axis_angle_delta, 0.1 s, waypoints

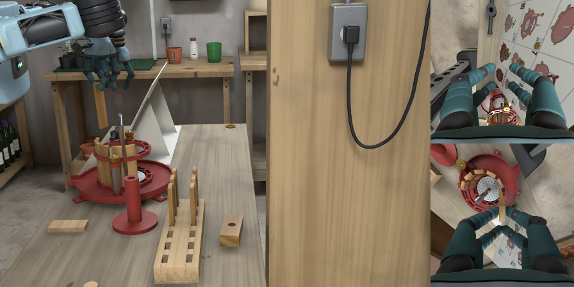R 320 63 297, 0 -1 -100, -71 70 0, 4, tips 19 -10 131, 19 10 131, -19 5 130, -19 -5 130. L 362 340 230, 0 0 -100, 100 -1 0, 21, tips 18 19 131, 19 -18 131, -19 -19 131, -19 19 131. Base. Camera 387 -1365 596, 16 93 -33, 98 -18 -3

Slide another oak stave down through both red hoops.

right position: -0.1 0.7 -1.8; rotation: 0.32 -0.05 0.94 2.7; gripper: 0.0; thumb: 0.0 1.4 -0.7; index: 0.0 -2.3 -1.2; middle: 0.0 -1.7 -1.0; ring: 0.0 1.7 -1.0
left position: 0.0 -0.1 0.0; rotation: 0.10 0.16 0.98 0.4; gripper: 2.1; thumb: 0.0 0.0 0.0; index: 0.0 0.0 0.0; middle: 0.0 0.0 0.0; ring: 0.0 0.1 0.0
base: 0.0 0.0 0.0
